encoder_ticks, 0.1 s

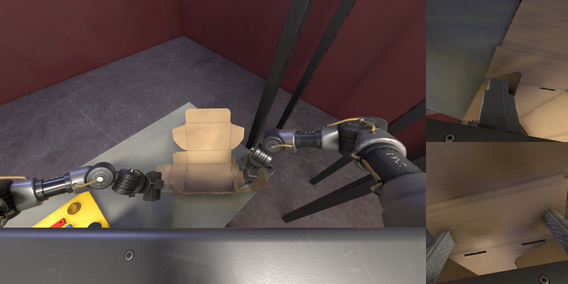R joints 64 28 -109 95 -46 -18 57, 425 -139 17, -1 25 -97, -100 -2 0, 109. L joints 33 54 -78 115 -34 -22 33, 345 194 51, 14 -54 -83, 99 9 11, 0. Torso joints 880. Base. Head 0 56. Camera 118 1 764, 56 0 -83, 0 -100 0
2777,2367,808,3124,1521,1848,2700,109,2423,2665,1158,3353,1659,1799,2426,0,880,0,0,2048,2048,2685

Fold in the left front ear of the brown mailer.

2768,2363,805,3107,1532,1853,2687,110,2483,2602,1151,3329,1563,1775,2504,1,879,0,0,2048,2047,2685
